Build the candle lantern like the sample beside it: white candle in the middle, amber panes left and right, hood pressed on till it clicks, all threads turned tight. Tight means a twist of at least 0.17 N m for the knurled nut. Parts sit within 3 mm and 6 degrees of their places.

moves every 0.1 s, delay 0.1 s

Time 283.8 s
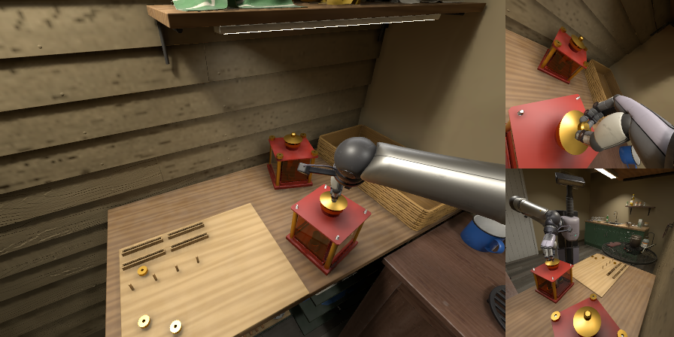C537 R550599353500600500544500590010t512526604i520548605m506548605r492537546e585542272

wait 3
R499499501500499500500t501512497i499496499m499495498
Rt499500500i500499500m500499500
Rt500499500i500501500m500501500
Rt500498500i500503500m501503500
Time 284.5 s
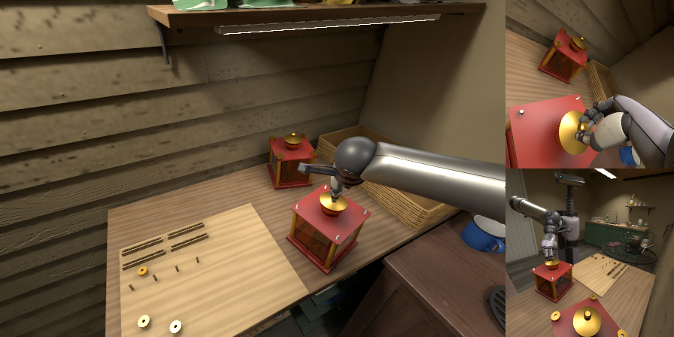C537 R550599353500600500543500590012t512524605i520549605m505549605r492537546e585542272

R498499500500501500500t500498500i500505500m500505500
Rt501494499i500509500m500510500r500499502
Rt501494499i500508500r500498505
Rt501497499i500506500r500498506
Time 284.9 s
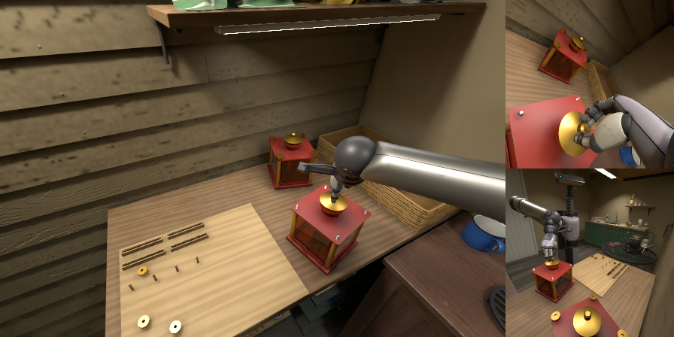C537 R550598353499600500544500590023t512520605i520555605m506556605r492536547e585542272

Rt500499500r500498506
Rt500501500r500499504
R499496499r500500503
R499490499
